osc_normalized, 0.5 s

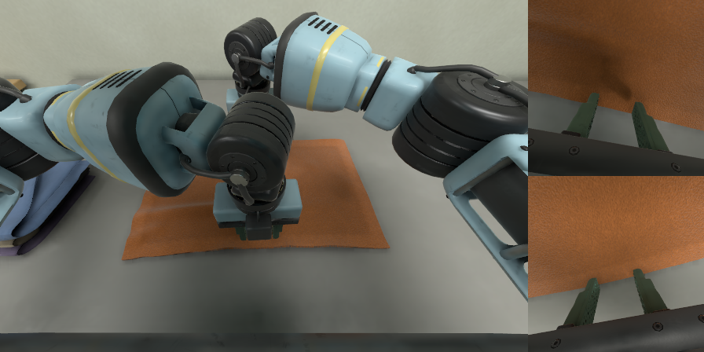R 624 24 37, 8 1 -100, -6 100 1, 47. L 368 8 37, 0 0 -100, 6 -100 0, 46. Base. Head 0 52. Camera 228 0 373, 62 0 -78, 0 -100 0

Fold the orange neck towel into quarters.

[0.002, 0.000, -0.065, 0.000, 0.012, -0.001, 0.15, 0.003, 0.002, -0.071, -0.011, 0.002, 0.008, 0.16, 0.000, 0.000, 0.000, 0.000, 0.000]
